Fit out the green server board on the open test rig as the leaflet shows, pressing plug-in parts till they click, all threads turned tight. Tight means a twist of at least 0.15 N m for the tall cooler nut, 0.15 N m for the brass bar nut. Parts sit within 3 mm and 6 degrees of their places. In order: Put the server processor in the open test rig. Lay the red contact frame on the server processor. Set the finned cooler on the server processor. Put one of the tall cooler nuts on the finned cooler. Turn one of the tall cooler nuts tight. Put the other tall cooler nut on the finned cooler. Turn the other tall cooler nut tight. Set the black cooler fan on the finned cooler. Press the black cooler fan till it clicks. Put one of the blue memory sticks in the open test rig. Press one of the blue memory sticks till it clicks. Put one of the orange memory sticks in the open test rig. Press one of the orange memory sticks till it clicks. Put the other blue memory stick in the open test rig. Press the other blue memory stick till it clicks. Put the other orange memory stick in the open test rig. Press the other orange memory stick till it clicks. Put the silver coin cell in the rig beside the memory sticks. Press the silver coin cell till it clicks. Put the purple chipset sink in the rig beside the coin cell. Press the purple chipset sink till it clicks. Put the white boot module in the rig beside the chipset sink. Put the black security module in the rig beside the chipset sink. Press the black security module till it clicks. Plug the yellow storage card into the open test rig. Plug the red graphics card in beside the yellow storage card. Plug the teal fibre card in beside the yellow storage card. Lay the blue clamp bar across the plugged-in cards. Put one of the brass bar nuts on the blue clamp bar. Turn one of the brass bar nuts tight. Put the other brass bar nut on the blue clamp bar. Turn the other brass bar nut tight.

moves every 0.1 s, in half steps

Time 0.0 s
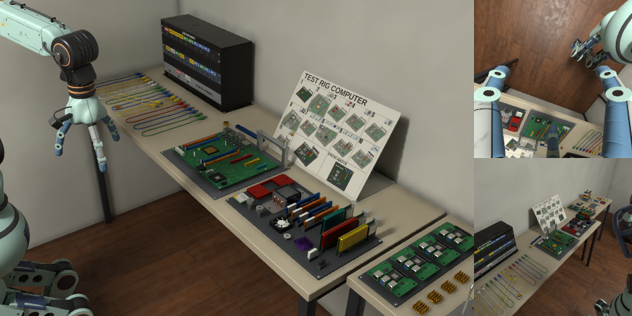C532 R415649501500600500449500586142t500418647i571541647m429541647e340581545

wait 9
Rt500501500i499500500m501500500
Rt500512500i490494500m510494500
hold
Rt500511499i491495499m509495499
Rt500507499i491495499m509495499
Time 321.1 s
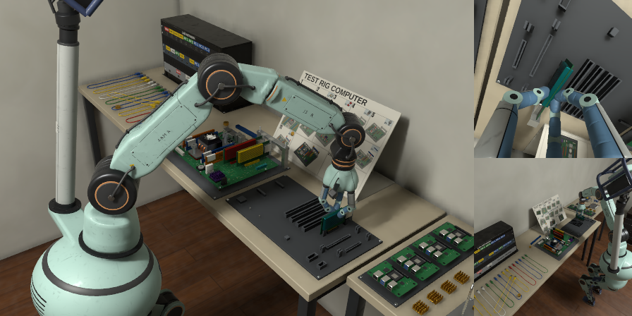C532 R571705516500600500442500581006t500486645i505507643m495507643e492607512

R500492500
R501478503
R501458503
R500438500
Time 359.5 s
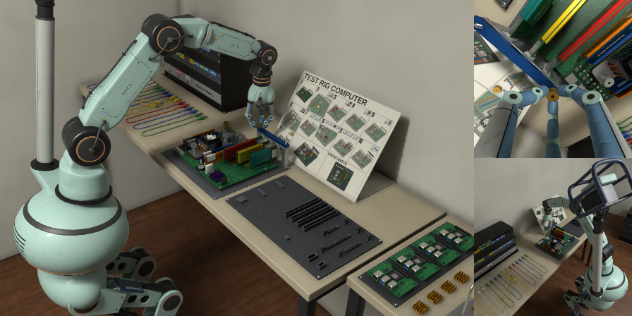C532 R522694625500600501428499569017t500483647i514508646m486508646e449605587

R498502499500606500500
R498502499499608502500
R498502499499606502500
R498502499500606500500
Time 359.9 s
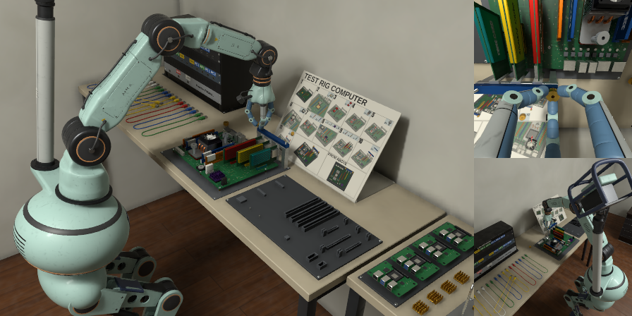C532 R523694625500600501499499600017t500484647i514508646m486508647e449605587

R498502499500608500500
R498502499501606503500
R498502499501606503500
R498502499500604500500
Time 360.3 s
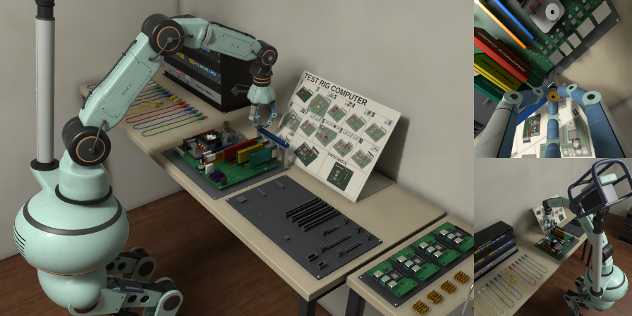C532 R523694625500600501570499571017t500484646i514509646m486508647e449605587

R498502499500606500500
R497502501499608502500
R499502502499606502500
R500502500500606500500
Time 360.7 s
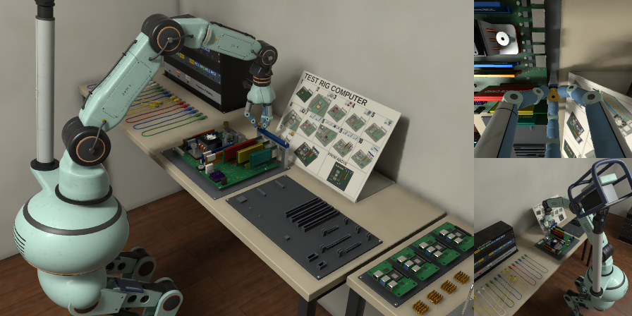C532 R522694625500600500600500500017t500484646i515509646m486509647e449605587

R498502499500608500500
R500502500500606500500t499508496i490494495m512492493
R500502500500608500500
R500500500500606500500
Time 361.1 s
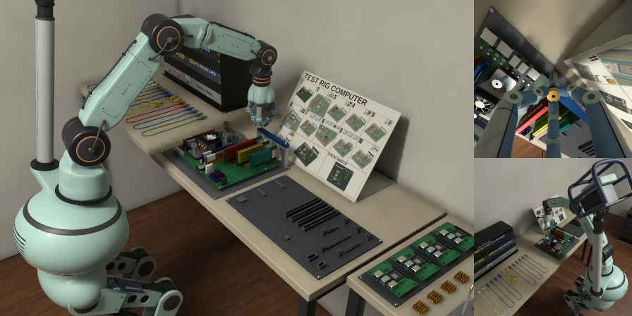C532 R522694625500600501570500428017t500484646i515508646m487508646e449605587

R500500500500606500500
R500502500500606500500
R500502500500608500500
R500502500500606500500
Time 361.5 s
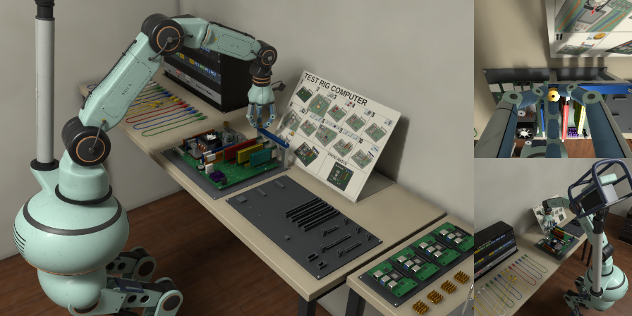C532 R522694625500600501498501400017t500484646i515508646m487508646e449605587

R500500500500606500500
R500500500500606500500
R500502500500608500500
R500502500500582500500i489496495m511493494
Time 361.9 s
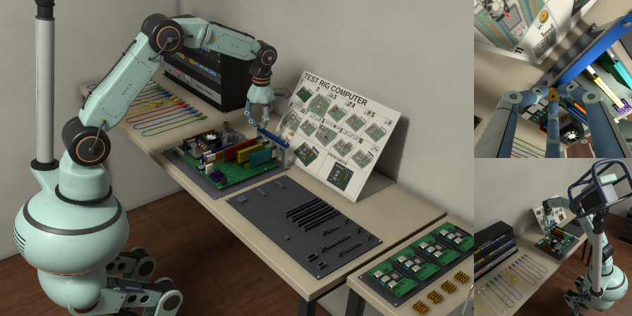C532 R522694625500600501434501425017t500484646i515508646m487508646e449605587

R500502500500540500500
hold
hold
R501504498t500507497i492496497m508494496
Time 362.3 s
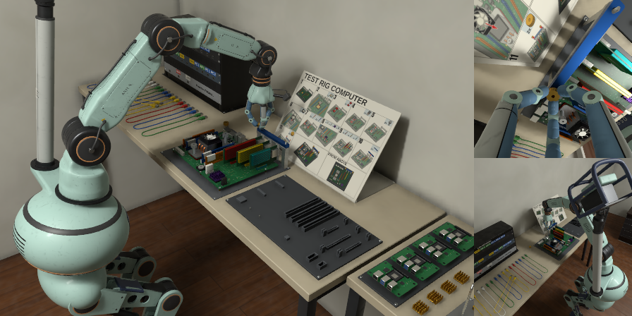C532 R522694625500600501422501438017t500484646i515508646m487508646e449605587

R501504498500492500500t500502499i497499499m503498499
R501504498500456500500t500499500i501501500m499501500
R500504500500416500500t500497500i503502500m498502500
R500504500500398500500t500497500m498502500
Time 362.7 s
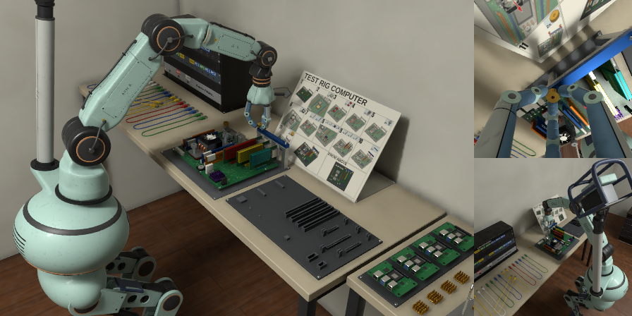C532 R522695625500600501454501411022t500481647i516510646m484509646e449605587

R500502500500396500500
R500500500500396500500i501500500m499501500
R500500500500394500500m499501500
R500500500500394500500m499501500
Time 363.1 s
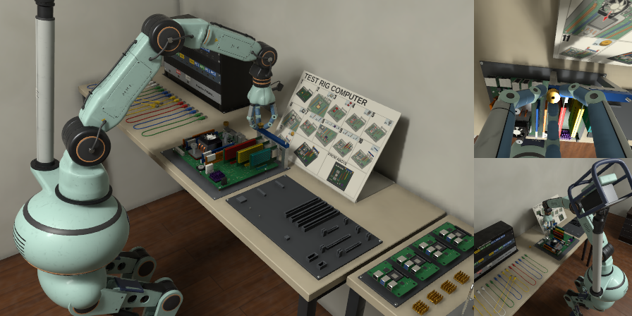C532 R522695625500600501530501405024t500480647i518510646m483510647e450605587

R500500500500396500500t500499500
R500498500500396500500m499500500
R500498500500394500500
R500500500500396500500
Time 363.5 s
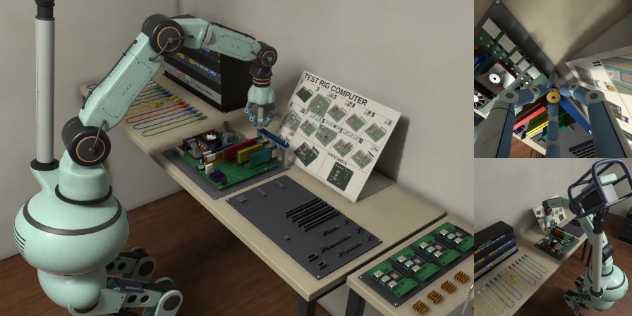C532 R522695625500600500588500453026t500479647i518510646m482510647e450605587

R500500500500396500500
R500500500500394500500
R500500500502396501500
R500500500502394501500
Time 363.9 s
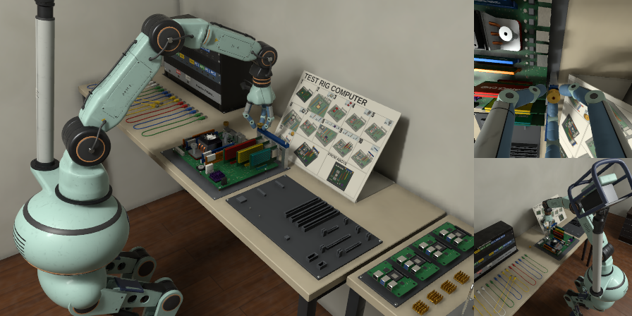C532 R522695625499600501596500529026t500479647i518510646m482510647e450605587

R500500500501394498500
R500500500501394498500
R500500500500396500500
R500502500498396499500
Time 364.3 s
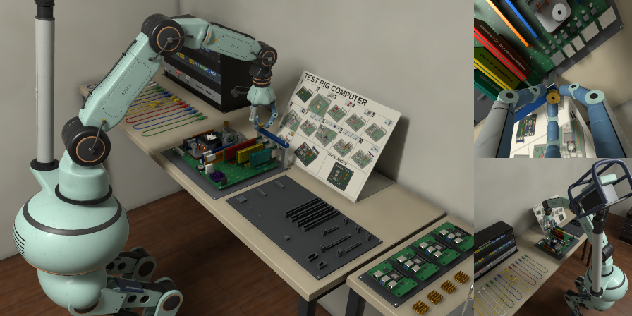C532 R522695625500600501555499583026t500479647i518510646m482510647e449605587

R500500500500396500500
R500500500500396500500
R501500498500396500500
R500500500500396500500
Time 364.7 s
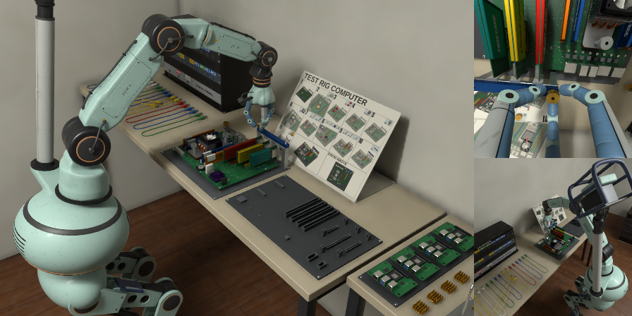C532 R522695625499600501471499596026t500479647i518510646m482510647e450605587

R500500500501396498500
R500500500501396498500
R500500500500396500500
R500500500500394500500
